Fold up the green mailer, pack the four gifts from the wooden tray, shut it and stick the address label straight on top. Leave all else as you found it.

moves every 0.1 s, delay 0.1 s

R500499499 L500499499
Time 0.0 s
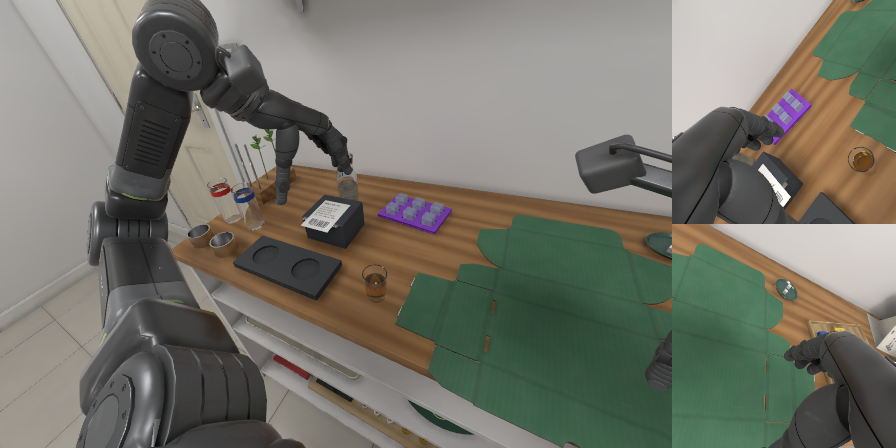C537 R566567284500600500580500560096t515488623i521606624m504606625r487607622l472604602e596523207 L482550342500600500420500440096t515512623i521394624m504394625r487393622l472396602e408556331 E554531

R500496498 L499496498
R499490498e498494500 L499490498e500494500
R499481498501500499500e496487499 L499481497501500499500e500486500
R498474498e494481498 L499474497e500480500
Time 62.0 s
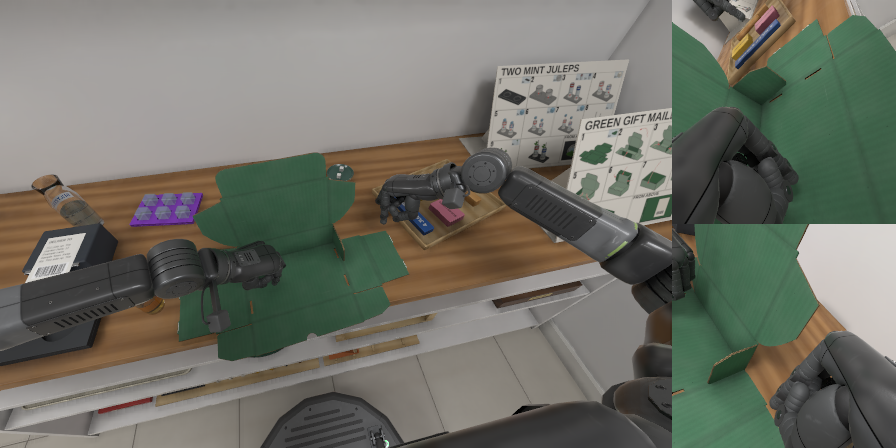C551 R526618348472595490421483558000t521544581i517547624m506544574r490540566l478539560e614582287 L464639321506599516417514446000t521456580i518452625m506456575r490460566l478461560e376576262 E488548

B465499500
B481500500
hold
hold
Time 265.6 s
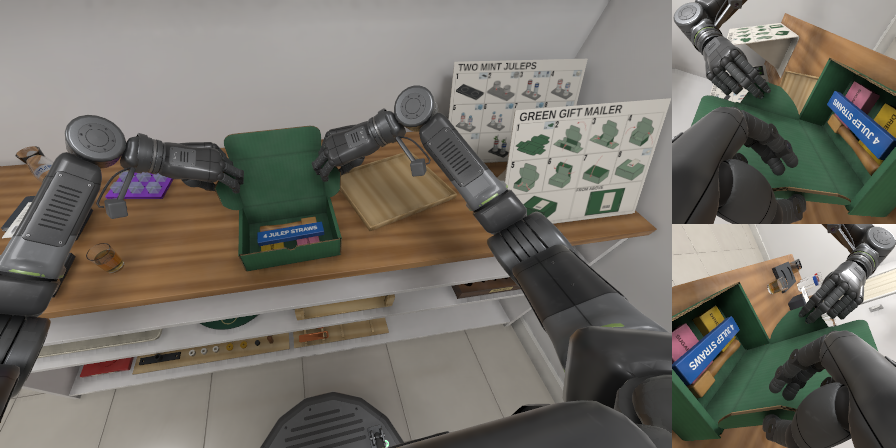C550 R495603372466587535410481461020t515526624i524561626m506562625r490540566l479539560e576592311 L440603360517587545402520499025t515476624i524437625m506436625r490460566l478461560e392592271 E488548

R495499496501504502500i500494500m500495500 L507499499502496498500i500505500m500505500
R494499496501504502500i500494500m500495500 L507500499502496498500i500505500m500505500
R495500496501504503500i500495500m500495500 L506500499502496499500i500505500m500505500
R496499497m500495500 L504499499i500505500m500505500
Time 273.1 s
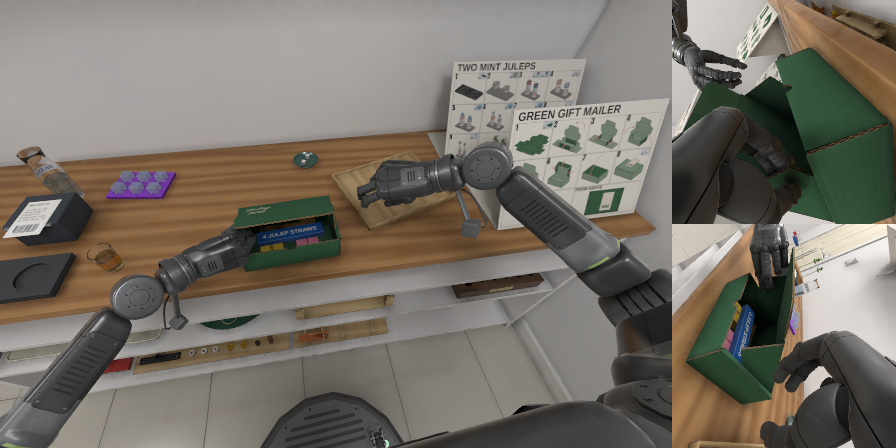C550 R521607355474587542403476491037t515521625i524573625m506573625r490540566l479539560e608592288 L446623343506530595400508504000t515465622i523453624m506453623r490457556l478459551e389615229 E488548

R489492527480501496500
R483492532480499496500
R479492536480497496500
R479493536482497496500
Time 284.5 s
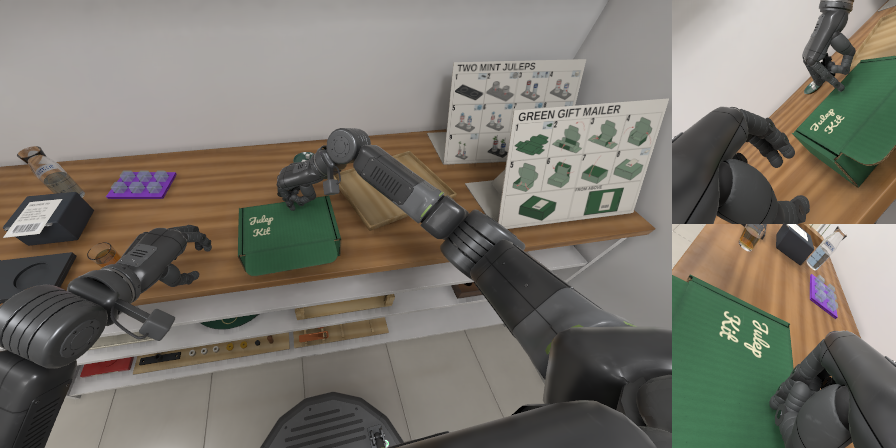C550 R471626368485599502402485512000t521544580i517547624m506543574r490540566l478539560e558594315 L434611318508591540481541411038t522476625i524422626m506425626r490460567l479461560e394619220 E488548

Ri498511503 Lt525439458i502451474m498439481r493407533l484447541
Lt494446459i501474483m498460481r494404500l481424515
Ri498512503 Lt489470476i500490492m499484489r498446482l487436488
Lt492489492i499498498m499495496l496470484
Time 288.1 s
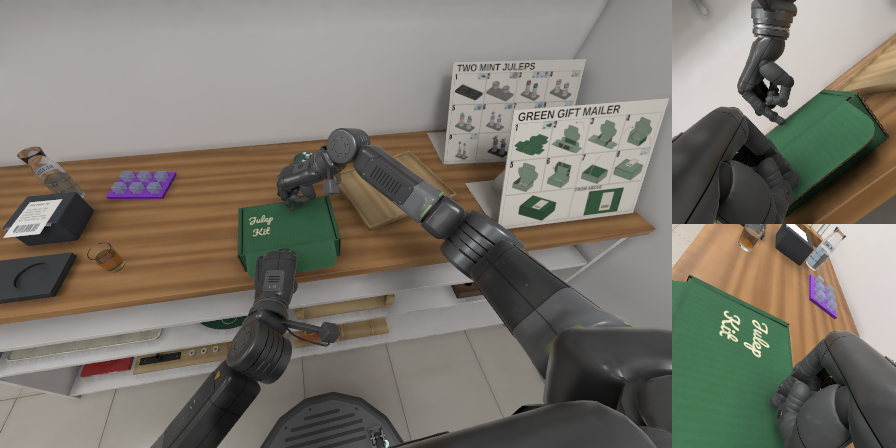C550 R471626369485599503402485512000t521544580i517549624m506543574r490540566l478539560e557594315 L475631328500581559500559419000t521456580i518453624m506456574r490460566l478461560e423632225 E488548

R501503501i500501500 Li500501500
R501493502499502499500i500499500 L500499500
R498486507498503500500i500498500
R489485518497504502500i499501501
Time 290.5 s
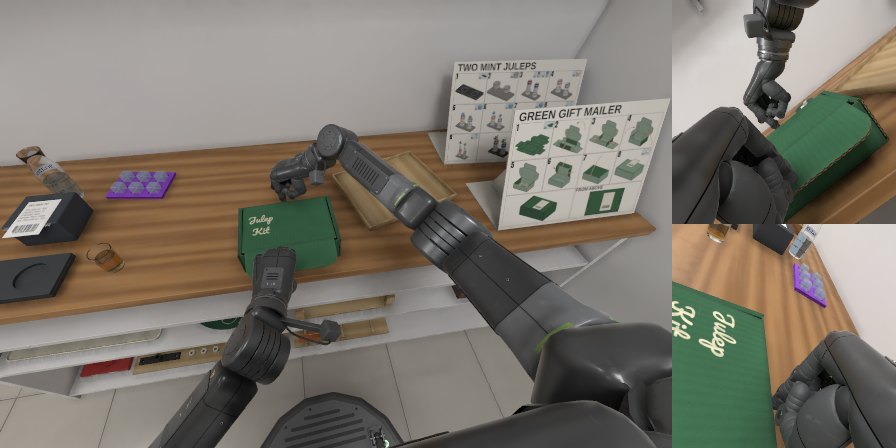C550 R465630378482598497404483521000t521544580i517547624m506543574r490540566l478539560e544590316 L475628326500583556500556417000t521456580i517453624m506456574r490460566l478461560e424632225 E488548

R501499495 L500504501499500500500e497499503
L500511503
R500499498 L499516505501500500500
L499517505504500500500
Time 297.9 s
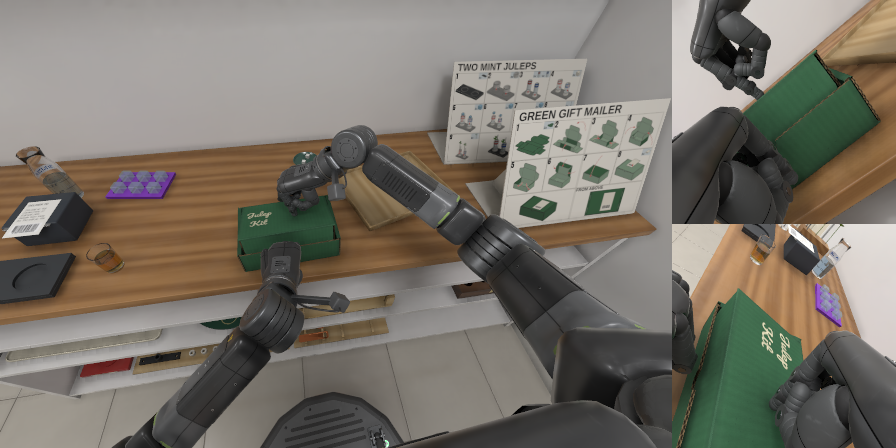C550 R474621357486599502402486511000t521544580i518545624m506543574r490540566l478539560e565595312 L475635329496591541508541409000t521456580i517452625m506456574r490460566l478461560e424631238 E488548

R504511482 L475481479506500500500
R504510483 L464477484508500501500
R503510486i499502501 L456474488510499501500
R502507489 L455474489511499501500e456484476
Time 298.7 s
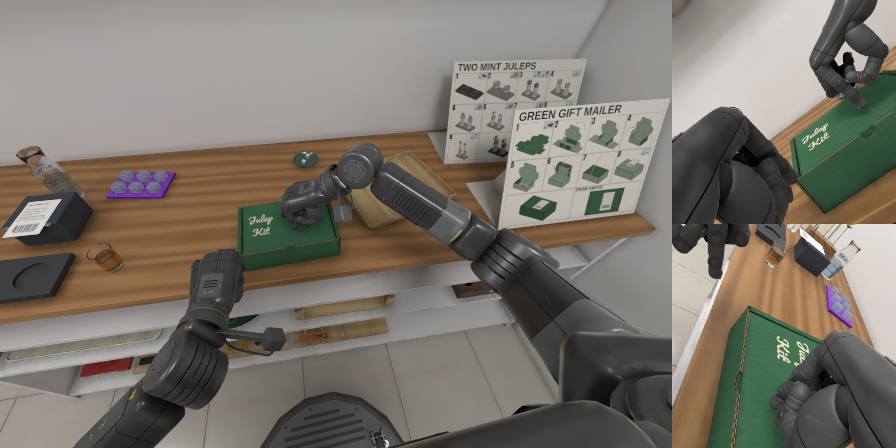C550 R477622350486599502402486512000t521544580i517547624m506543574r490540566l478539560e571598310 L450618318494580559508560420000t521456580i517452625m506456574r490460566l478461560e399622221 E488548

R534488530501509505500
R538493532501510506500
R538494533501510506500
R535494531501510506500
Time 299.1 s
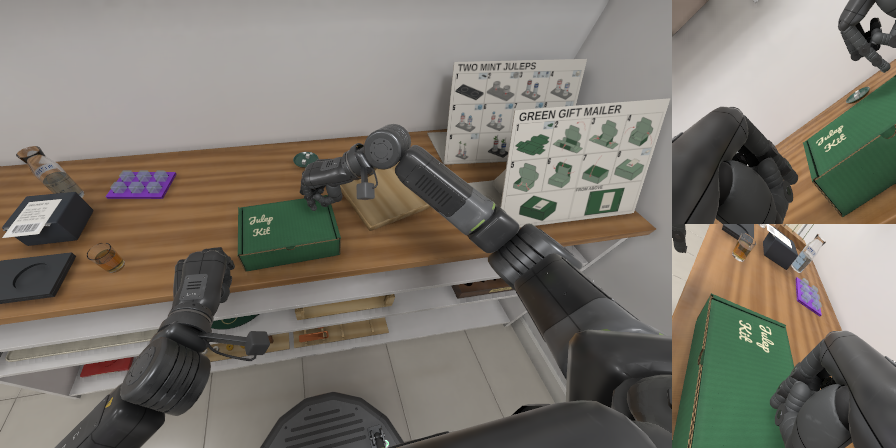C550 R488616360480598505405480522000t521544580i517548624m506543574r490540566l478539560e578595308 L447616318494579561508562422000t521456580i517452625m506456574r490460566l478461560e396620219 E488548

R523496520
R510498508501503501500
hold
hold
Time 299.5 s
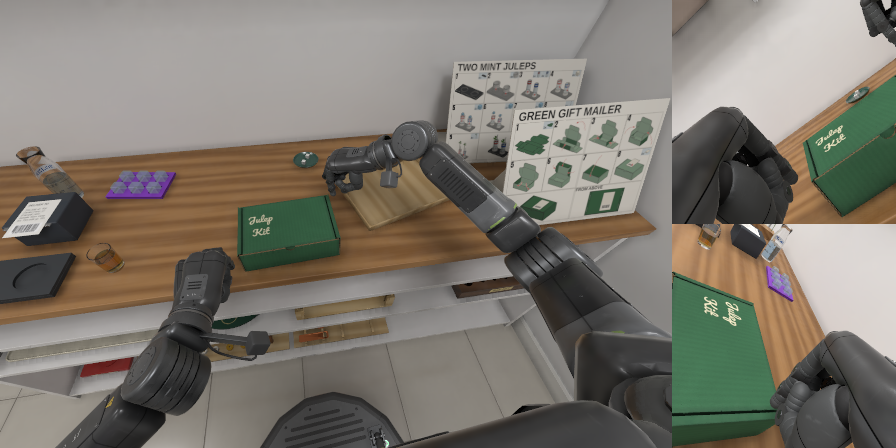C550 R497614369476597508408474530000t521544580i517548624m506543574r490540566l478539560e583595306 L447616318494579561508562422000t521456580i517452625m506456574r490460566l478461560e396620219 E488548

hold
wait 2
Lt500499508i499492502m500500504
Lt498508529i500475504m499495522
Lt496532542i502458503m499472544
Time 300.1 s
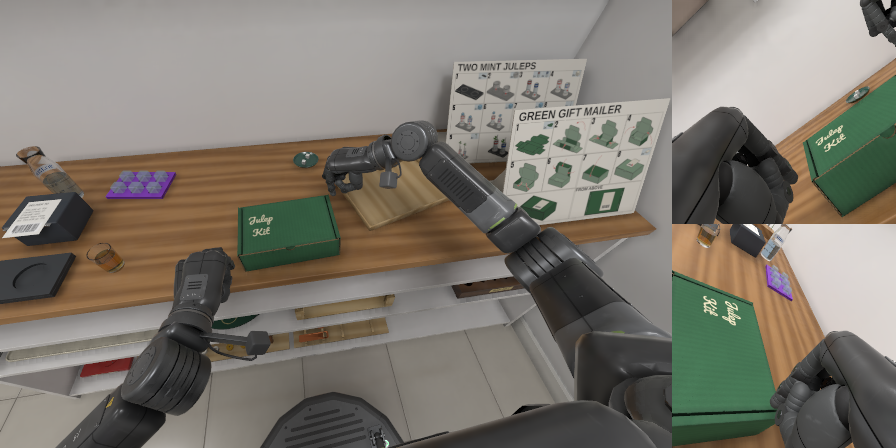C550 R497614369476597508408475530000t521544580i517548624m506543574r490540566l478539560e583595306 L447616318494579561508562422000t521456586i517448626m505457578r490460566l478461560e396620219 E488548

Lt495551532i504453498m501446543
Lt497544513i503467496m503450524l501500500
Lt499526499i504482496m501467505
Li504492498m500485500
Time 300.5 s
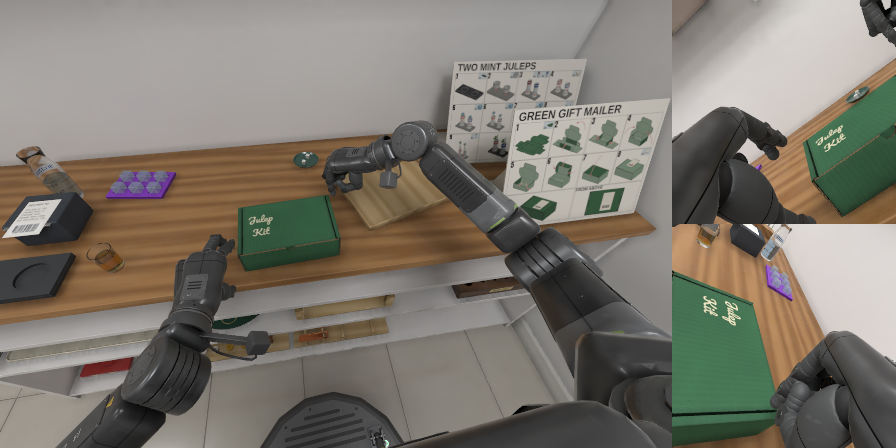C550 R497614369476597508408475530000t521544580i517548624m506543574r490540566l478539560e583595306 L447616318494579561508562422082t516502626i520402627m506409626r490460566l478461560e396620219 E488548

hold
hold
L476497501501500500500t500498501i500504501m500502500
L453495502502500501500t499492501i500510501m500509500
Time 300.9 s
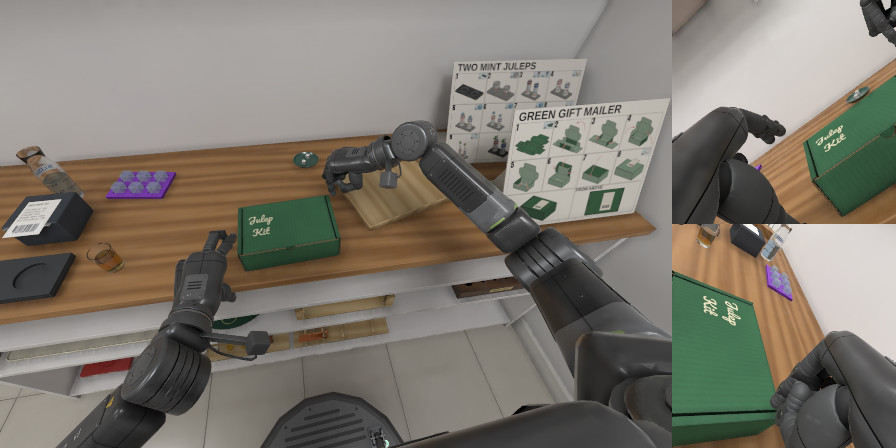C550 R497614369476597508408475530000t521544580i517548624m506543574r490540566l478539560e583595306 L447616318494579561508562422096t516512623i524395624m506394626r490460566l479461560e396620219 E488548

L438491501503500501500t499488501i500513501m500511500e449451474
L439490499504500500500t500487501i500511500m500511500e453445473
L439488500504500500500i500510499m500511499e459442472
L441489501503500500500i500510500m500511500e468443474
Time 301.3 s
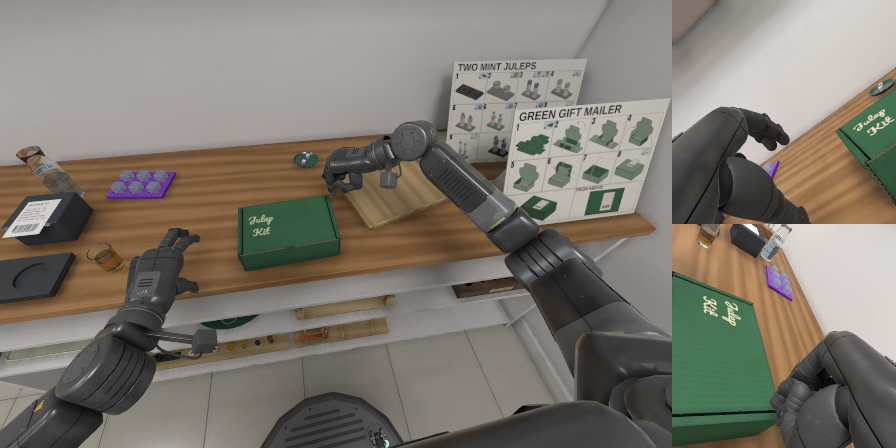C550 R497614369476597508408475530000t521544580i517548624m506543574r490540566l478539560e583595306 L427614318494576564507564424078t515500626i524409626m506405626r490460566l479461560e380604210 E488548

L440489501503500501500t500497498i500511500m500512500e476446476
R501500500 L441490501503500501500t500493499i500505500m500512500e483452478
L441491501504500501500t500491500i500505500m500505500e491464478
L440491502t500489500i500504500m500504500e499480479
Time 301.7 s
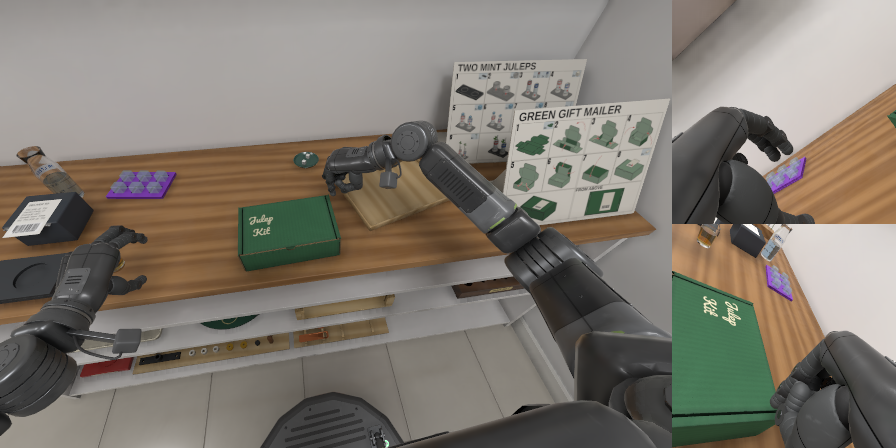C550 R498614369476597508408475530000t521544580i517548624m506543574r490540566l478539560e583595306 L404610319494574567507568427057t515492624i524421625m506421625r490460566l479461560e369583200 E488548

L441494503503499500500i500506499m500505499r500500499l500500499e505497482
L440496504504499501500t500501500i500501500m500502500e507507487
L441500505504499501500t500498500
L442504507504498501500t500487498i500505500m500505499r500500499l501500499
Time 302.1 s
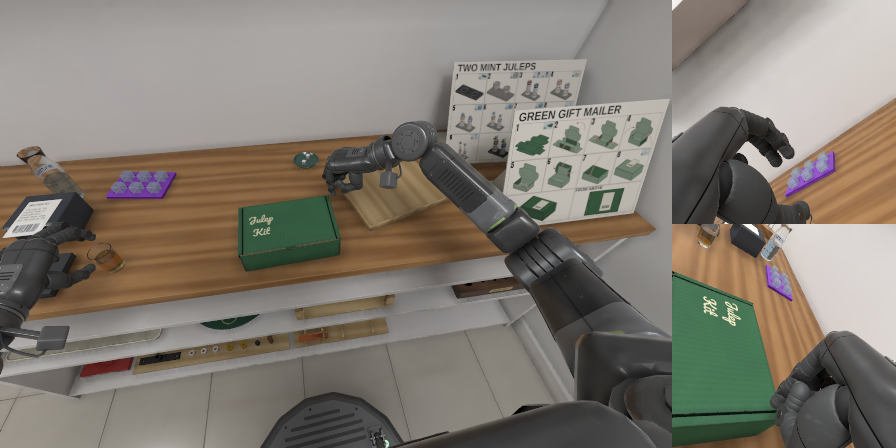C550 R498614369476597508408475530000t521544580i517548624m506543574r490540566l478539560e584595307 L377607321494570571506571430044t515484625i524425625m506426625r490460566l478461559e370580193 E488548

L442508509t500498500i501500500m500499500r500500501l501500500
L444512510503498500500t500502500i500499500m500498500r500500501
L444515511503497501500i500497500l500500501
L445517512504497501500
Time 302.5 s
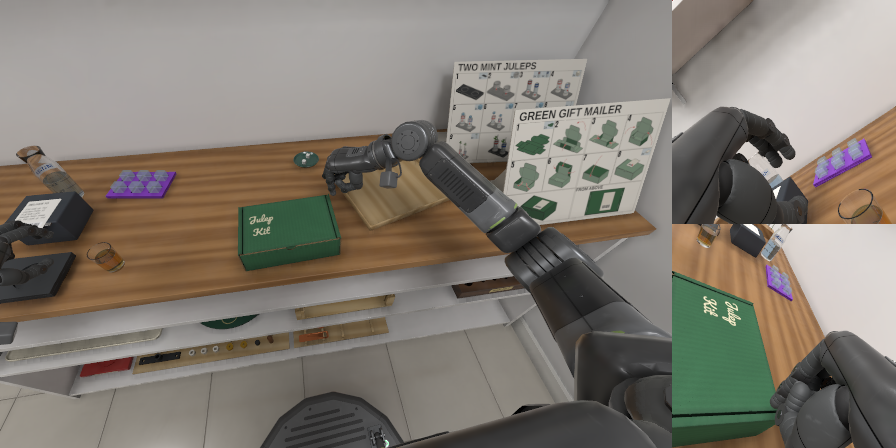C550 R498614369476597509408475530000t521544580i517548624m506543574r490540566l478539560e584595307 L357610324492568573507574433039t515480624i524426625m506426625r490460566l479461559e372587196 E488548

L444518512504497501500
L444518512504497501500
L445517512503497501500
L448516512503497501500
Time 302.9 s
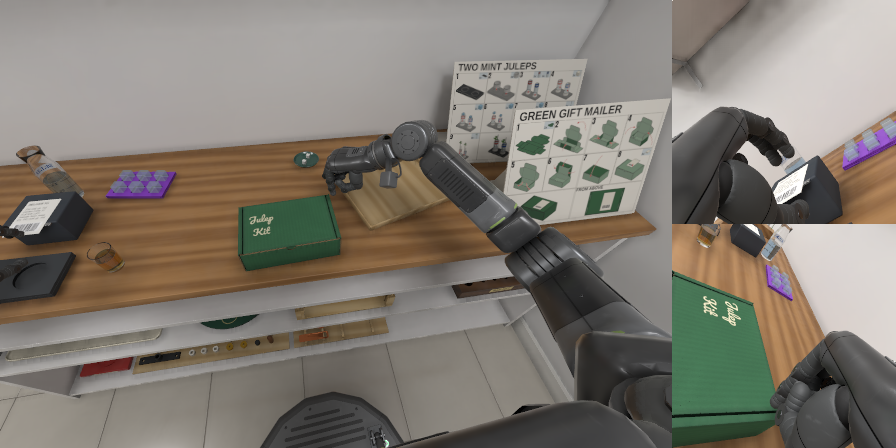C550 R498614369476597509408475530000t521544580i517548624m506543574r490540566l478539560e584595306 L332618329489563577509578438042t515482624i524425625m506425625r490460566l479461560e376600213 E488548

L467510507
L486504502
hold
L501498498
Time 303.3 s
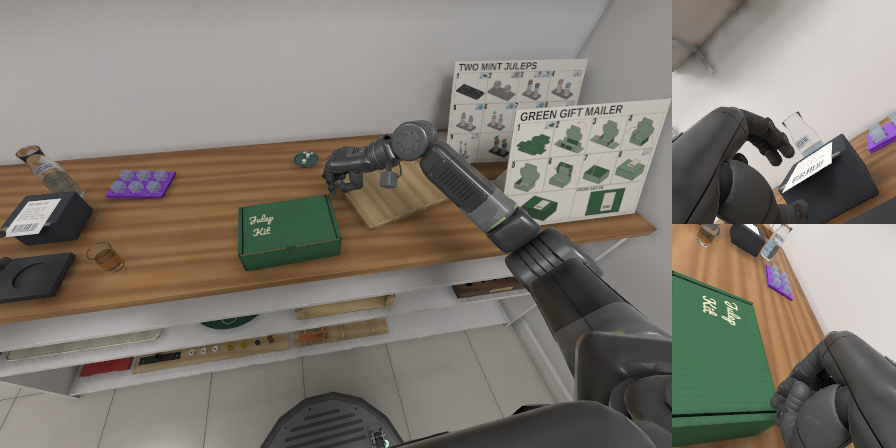C550 R498614369476597508408475530000t521544580i517548624m506543574r490540566l478539560e584595306 L321622332487561578510579439042t515482624i524425625m506425625r490460566l479461560e377601222 E488548

R501499499
hold
hold
L502498500
hold
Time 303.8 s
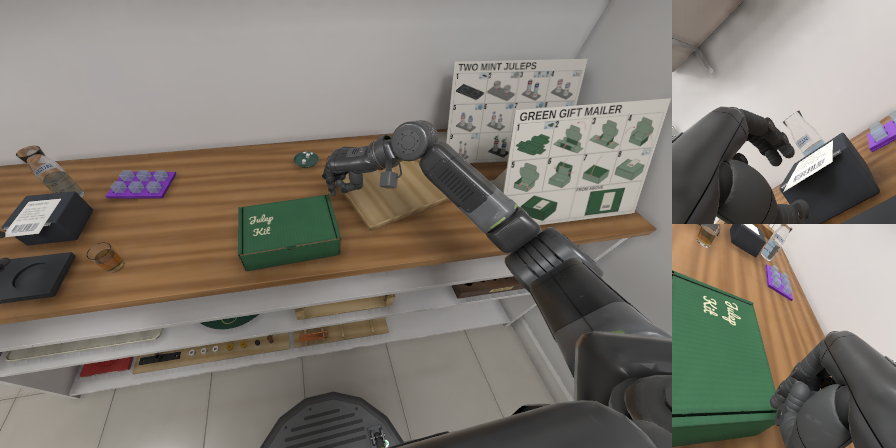C550 R498614369476597508408475530000t521544580i517548624m506543574r490540566l478539560e584595306 L321622332487562578510579439042t515482624i524425625m506425625r490460566l479461560e377601222 E488548

hold
hold
L499503509
L497507518
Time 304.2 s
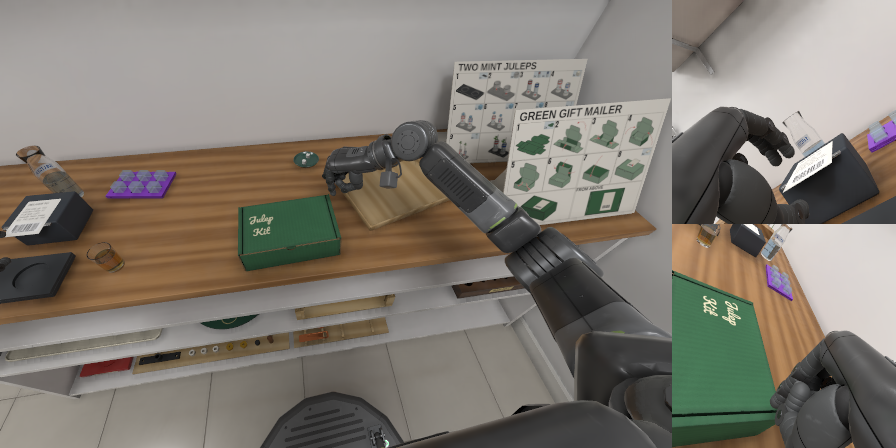C550 R498614369476597508408475530000t521544580i517548624m506543574r490540566l478539560e584595306 L321622332487562578510579439042t515482624i524425625m506425625r490460566l479461560e377601222 E488548

L496509525
L496508524
L497506522
L499503519
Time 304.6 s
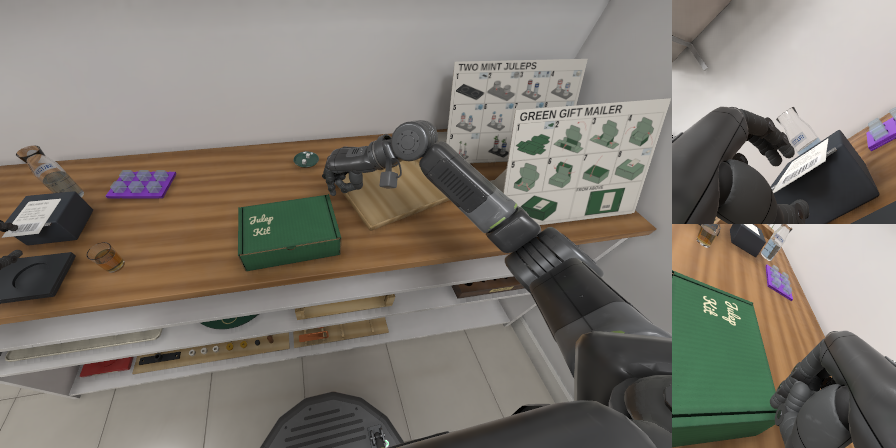C550 R498614369476597508408475530000t521544580i517548624m506543574r490540566l478539560e584595306 L319626340487561578510579439042t515482624i524425625m506425625r490460566l479461560e378601233 E488548

L499500511500500500500
L501499504
hold
L501498499t500496500i500503500m500502500
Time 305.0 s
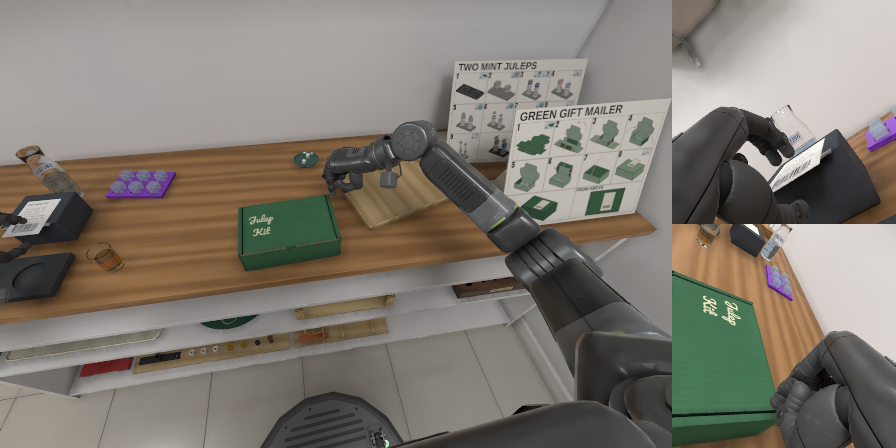C550 R498614369476597508408475530000t521544580i517548624m506543574r490540566l478539560e584595306 L318627345487562578510579439042t515482624i524425625m506425625r490460566l479461560e379599241 E488548

Lt500494500i500505500m500504500
Li500505500m500504500
Lt500496500i500505500m500504500
Lt500496500i500505500m500504500
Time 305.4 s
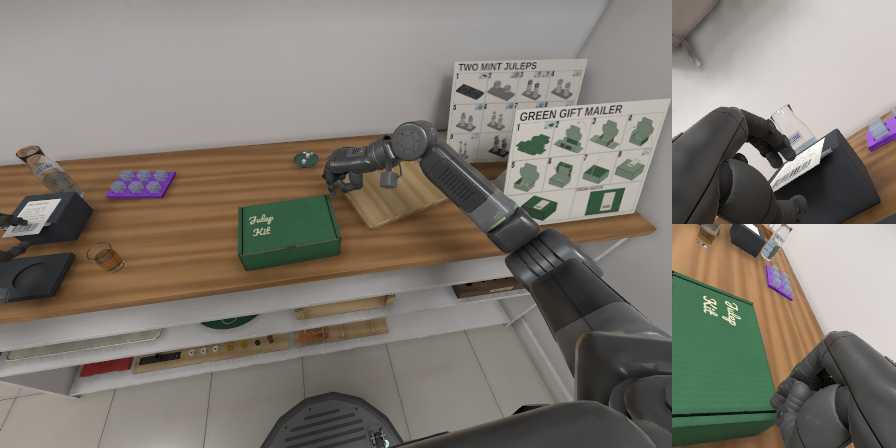C550 R498614369476597508408475530000t521544580i517548624m506543574r490540566l478539560e584595306 L318627345487562578510579439033t515477624i524430625m506428625r490460566l479461560e379599242 E488548

Li500505500m500504500
Lt500496500i500505500m500504500
Lt500496500i500505500m500504500
Lt500496500i500505500m500504500
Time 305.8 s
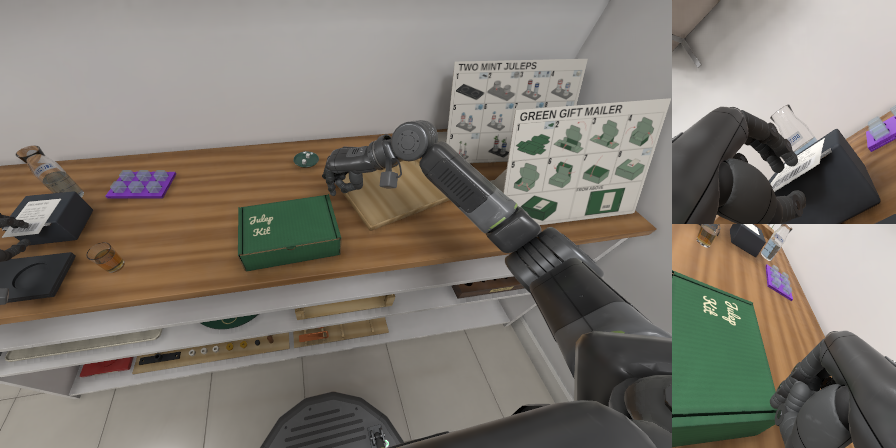C550 R498614369476597508408475530000t521544580i517548624m506543574r490540566l478539560e584595306 L318627345487562578510579439023t515473624i524436625m506433625r490460566l479461560e379599242 E488548

Lt499496500i500505500m500504500
Lt499496500i500505500m500504500
Lt500496500i500505500m500504500
Lt500496500i500505500m500505500
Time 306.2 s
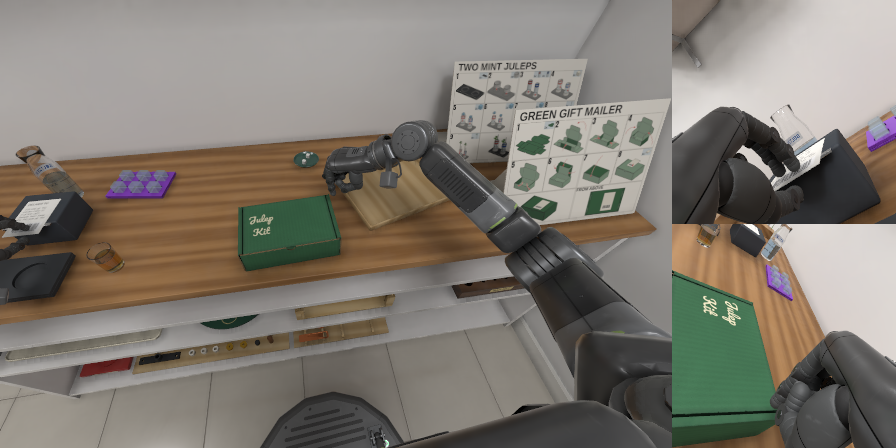C550 R498614369476597508408475530000t521544580i517548624m506543574r490540566l478539560e584595306 L318627345487562578510579439013t515467624i524442626m506438625r490460566l479461560e379599241 E488548

Lt500495500i500506500m500505500
Lt500495500i500501500m500505500
Lt500495500m500505500
Lt500500499m500505500
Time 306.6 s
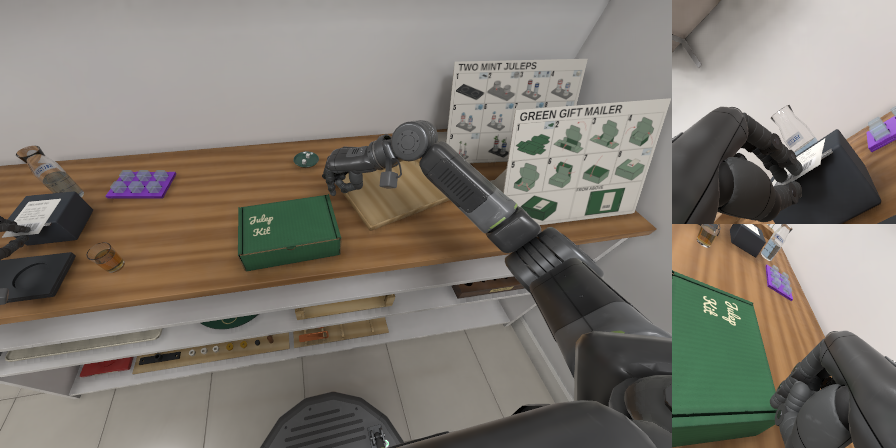C550 R498614369476597508408475530000t521544580i517548624m506543574r490540566l478539560e584595306 L318627345487562578510579439003t515463625i524446626m506445625r490460566l479461560e379599242 E488548

Lt500496499i499504499m500501500
Lt500492497i499506498m500502498r500500497l500500498
Ll501500497
Lr500500497
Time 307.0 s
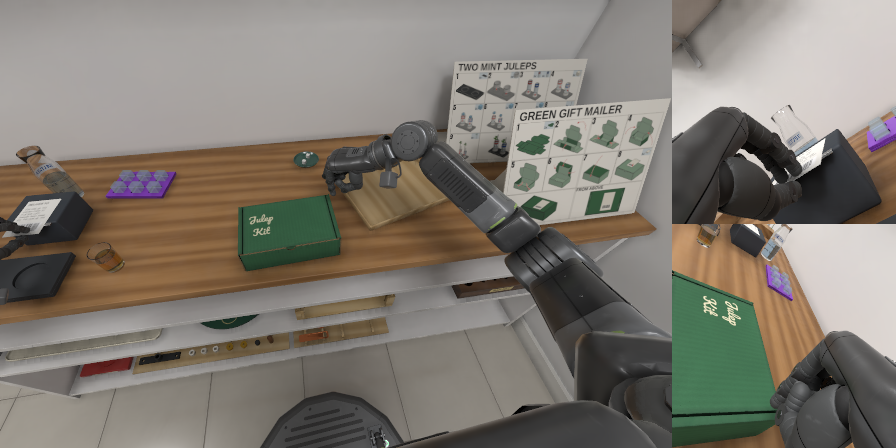C550 R498614369476597508408475530000t521544580i517548624m506543574r490540566l478539560e584595306 L318627345487561578510579439002t515463625i524447626m506445626r490460565l478461559e378599242 E488548

Lr500500497l501499497
Lr500500497
Ll500499498
Lt501493498r500499498l500499498
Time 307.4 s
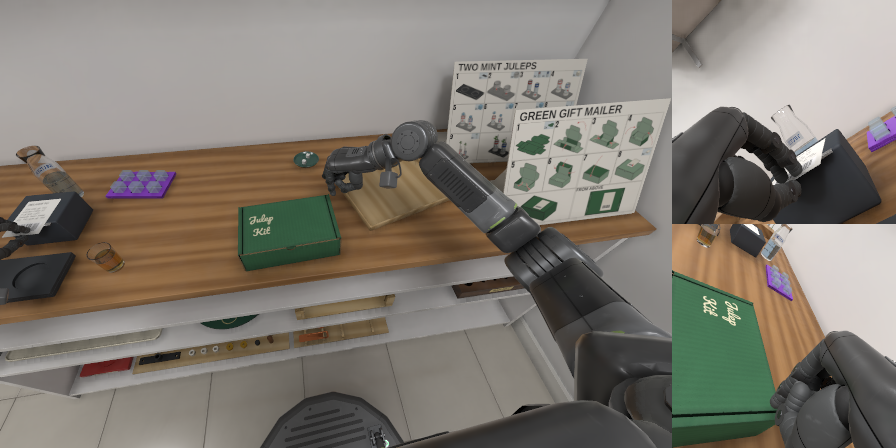C550 R498614369476597508408475530000t521544580i517548624m506543574r490540566l478539560e584595306 L318627345487561578510579439002t515462624i524447625m506445625r490460561l479460555e379599242 E488548

hold
R499501501501501502500 L502493499501500500500
R494504505501502504500 L502483498505500501500
R492505506501502505500 L502473495507501501500
L502470492509500502500
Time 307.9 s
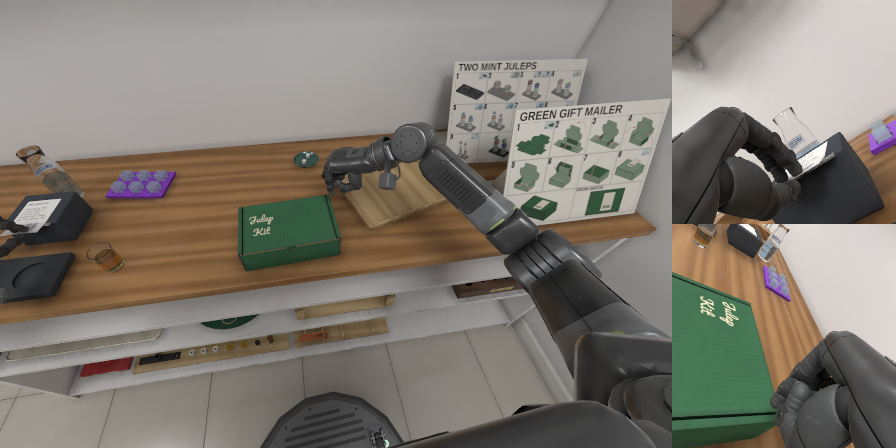C550 R497615370474596510409472531000t521544580i517548624m506543574r490540566l478539560e583596306 L319625345487560579510580441000t515461624i524448625m506446625r490459559l479459553e379599240 E488548

L502471487508500502500e502507484
L504474483508500501500
L505472478507500501500
R501499500 L505469473506500501500
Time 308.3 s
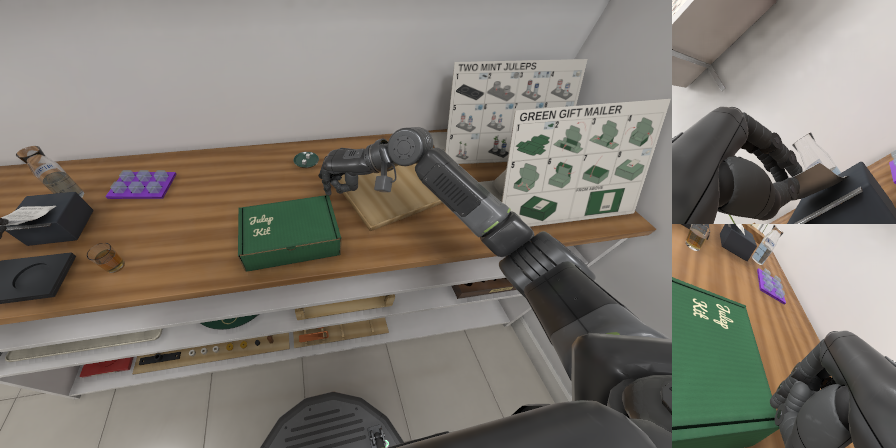C550 R495616371472595510410470532000t521544580i517548624m506543574r490540566l478539560e582597306 L319614341486551585508586450000t515460624i524449625m506446625r490459559l479459553e379602234 E488548

L511467471505500501500
L520470473
R501499499 L534479483503500500500
L547488495
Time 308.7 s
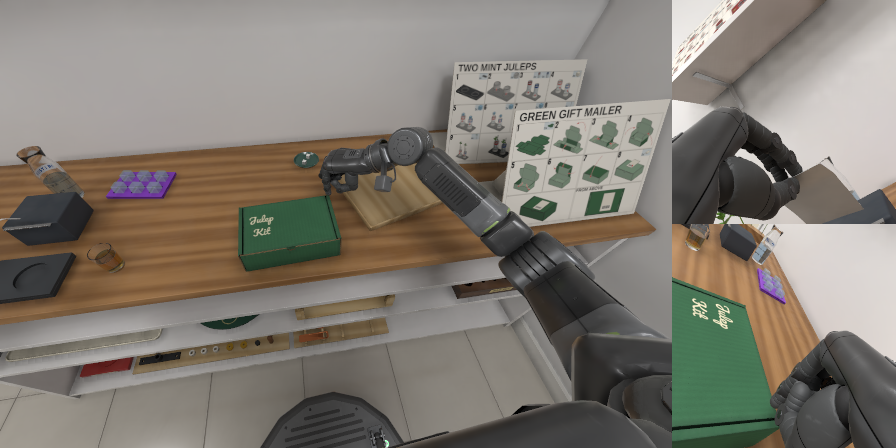C550 R495616371472595510410470532000t521544580i517548624m506543574r490540566l478539560e582597306 L323603331485545588507589455000t515460624i524449625m506446625r490459559l479459553e379603219 E488548

L558497504
L560499508
L561500508
L561500508501499500500
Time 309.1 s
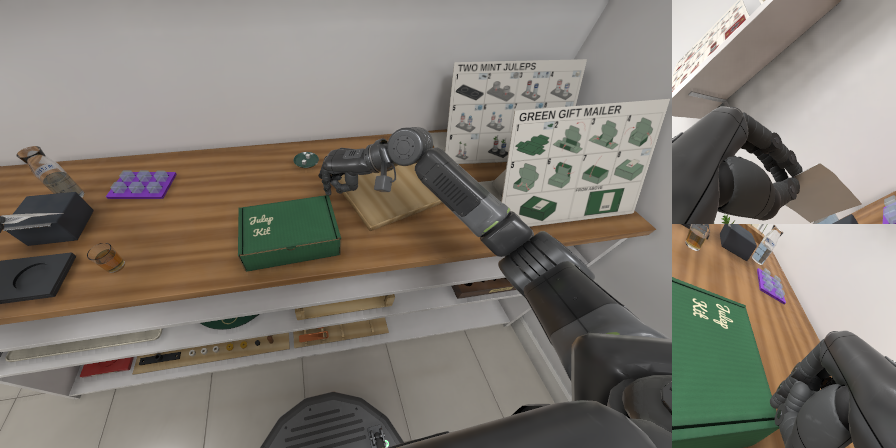C550 R495616371472595510410470532000t521544580i517548624m506543574r490540566l478539560e582597306 L343600331485544589507590457000t515460624i524449625m506446625r490459559l479459553e384608209 E488548

L562500508
L562500508
L561500508
L560500508
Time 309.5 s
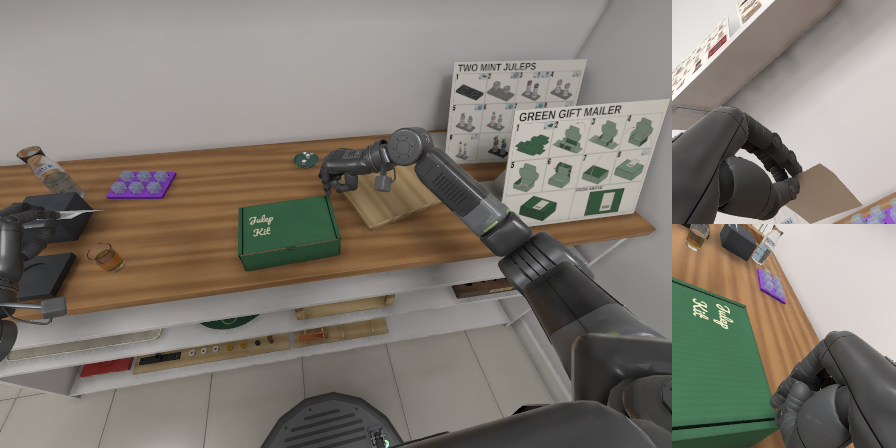C550 R495616371472595510410470532000t521544580i517548624m506543574r490540566l478539560e582597306 L369601335484543589508590458000t515460624i524449625m506446625r490459559l479459553e392615206 E488548

L561499508501500500500e518515506
L560499507
L561500507
L561500508500500500500
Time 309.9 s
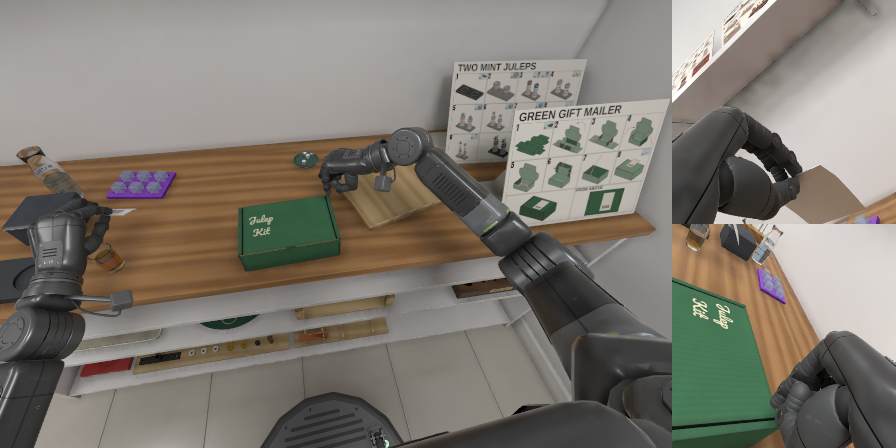C550 R495616371472595510410470532000t521544580i517548624m506543574r490540566l478539560e582597306 L389601337483542589508591458000t515460624i524449625m506446625r490459559l479459553e397620208 E488548

L561500508
L560500508500499501500
L560500508e539518517
L560499507501499500500e542517517
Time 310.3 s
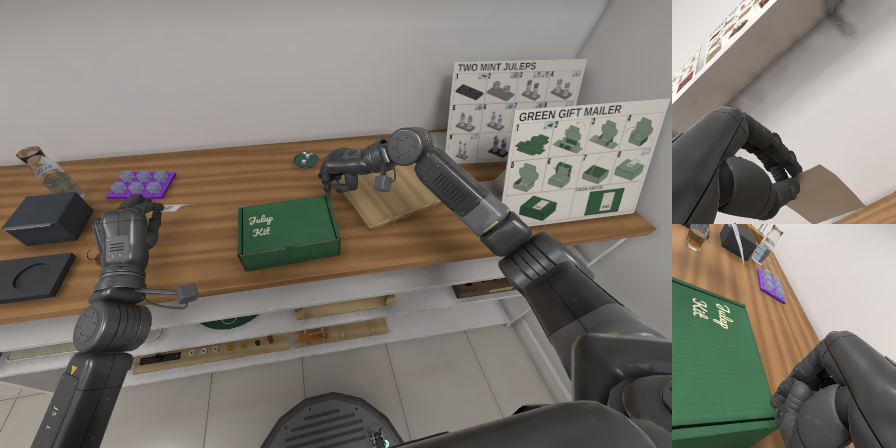C550 R495616371472595510410470532000t521544580i517548624m506543574r490540566l478539560e581597306 L413601340482542589508591458000t515460624i524449625m506446625r490459559l479459553e409627214 E488548

L560500507
L559500507e541511516
L559500508e528505520
L559500508e514501524
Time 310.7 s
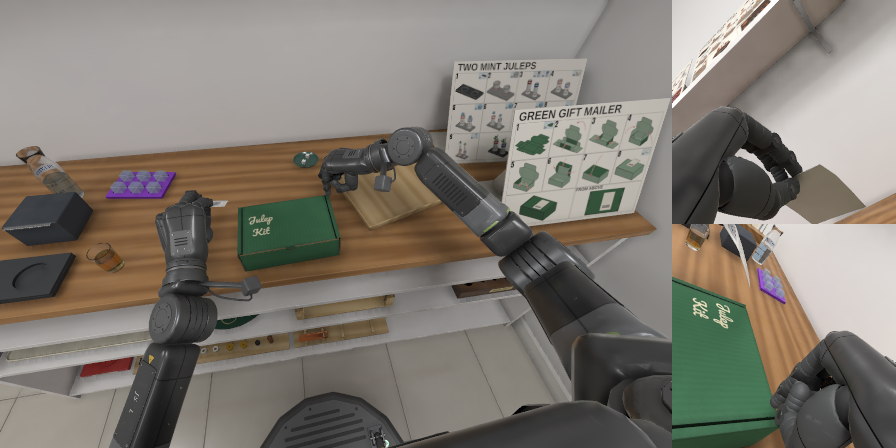C550 R495616371472595510410470532000t521544580i517548624m506543574r490540566l478539560e581597306 L436601343481542589509591459000t515460624i524449625m506446625r490459559l479459553e426633221 E488548

L559500508501500500500e508499530
L559500507e506497534
L559500507e507495539
L559501507500499500500e516495537
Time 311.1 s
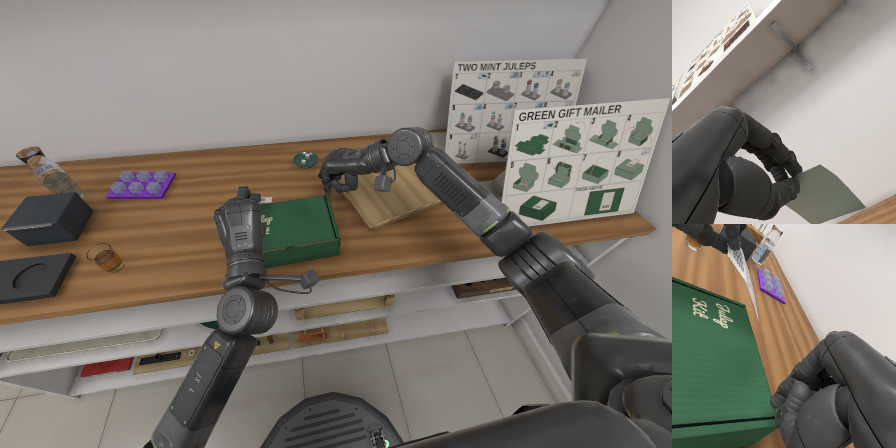C550 R495616371472595510410470532000t521544580i517548624m506543574r490540566l478539560e581597306 L459601347481541589509591460000t515460624i524449625m506446625r490459559l479459553e431633232 E488548

L546500505
L525499502
hold
hold
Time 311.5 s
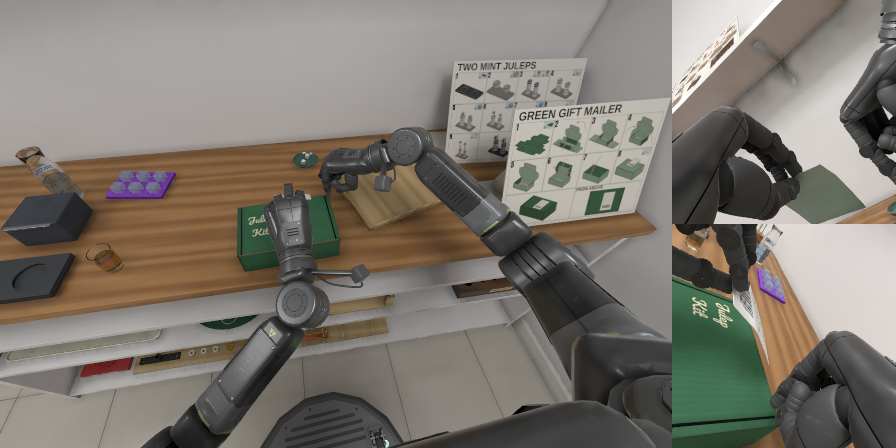C550 R494616371471595510410470532000t521544580i517548624m506543574r490540566l478539560e581597306 L477602349480541589509591460000t515460624i524449625m506446625r490459559l479459553e438632242 E488548

L498499499
hold
hold
L499500499
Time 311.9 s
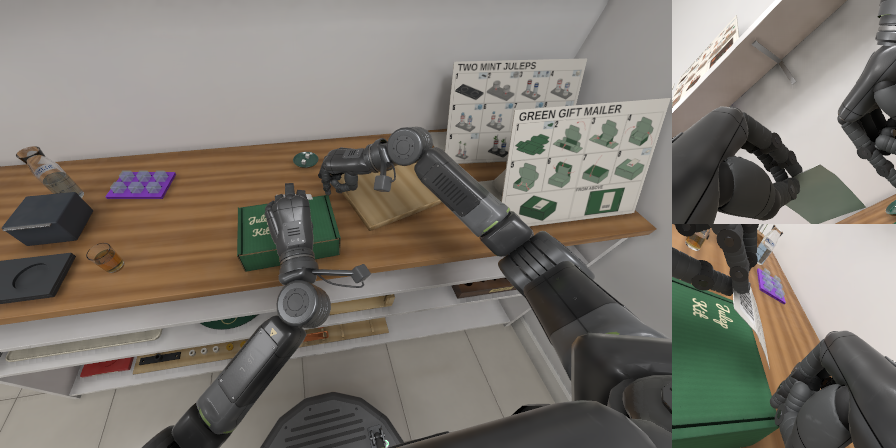C550 R494616371471595510410470532000t521544580i517548624m506543574r490540566l478539560e581597306 L478602349480541589509591460000t515460624i524449625m506446625r490459559l479459553e438632242 E488548

L498500499
hold
hold
hold
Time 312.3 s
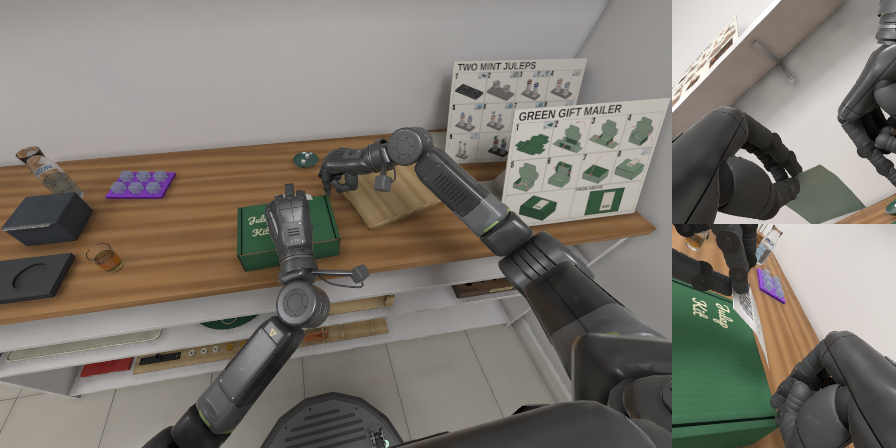C550 R495616371471595510410470532000t521544580i517548624m506543574r490540566l478539560e581597306 L477602349480541589509591460000t515460624i524449625m506446625r490459559l479459553e438632242 E488548

L499508499
L499516498500501500500
L499522498
L499522497
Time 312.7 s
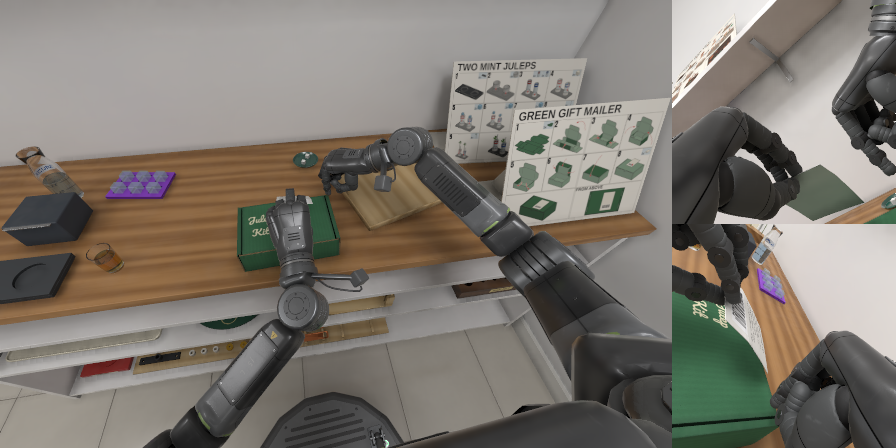C550 R495616371471595510410470532000t521544580i517548624m506543574r490540566l478539560e581597306 L477606349481541589508591460000t515460624i524449625m506446625r490459559l479459553e437632241 E488548

L499522497
L499522497
L500521497501500500500
L500521496502501500500
